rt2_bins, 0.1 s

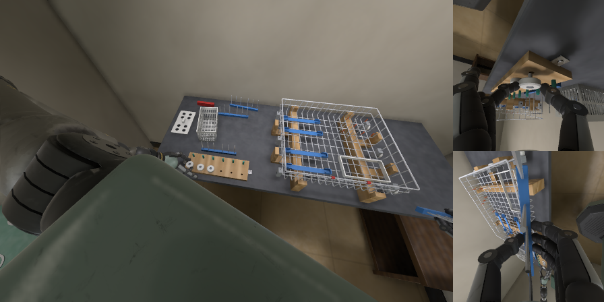R 489 -445 289, 46 46 -76, -78 -20 -60, 9, tips 0 -15 145, 23 12 146, 0 12 146, -23 12 147. L 303 384 49, 53 -41 -74, 61 79 -1, 33, tips 0 28 145, 23 -84 142, 0 -22 146, -23 -84 142. Base. Camera 111 37 733, 45 28 -85, 54 -84 0

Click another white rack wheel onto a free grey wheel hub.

0 128 128 128 128 128 128 255 128 128 128 128 128 128 128 128 128 128 128 128 131 120 133 122 131 135 218 128 128 128 128 127 127 128 128 128 128 127 127 128 128 128
